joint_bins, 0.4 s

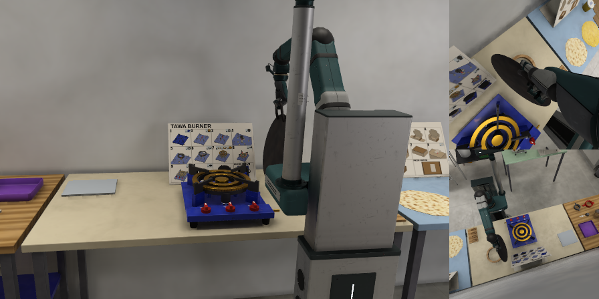R joints -4 25 80 75 89, 604 69 1188, -5 60 -80, 7 -80 -60, 0, tips 65 96 79, 23 49 61, 5 47 57. Torso joints 708. Base. Camera -1070 516 1464, 96 -14 -26, -14 -99 3

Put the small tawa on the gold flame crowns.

126 124 113 146 130 0 128 128 128 128 128 128 128 128 127 128 128 128 128
